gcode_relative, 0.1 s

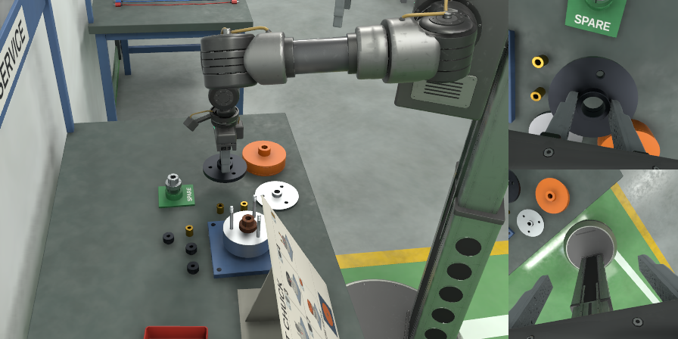R 301 -102 410, 0 0 -100, 0 -100 0, 110. L 513 161 85, -1 0 -100, 42 -91 0, 40. Base. Camera 130 1256 957, 21 -76 -61, -96 -29 3

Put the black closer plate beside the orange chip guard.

T2 G91 G1 X1.6 Y-1.6 Z-17.9 A0.0 B0.0 C0.0 S29.8
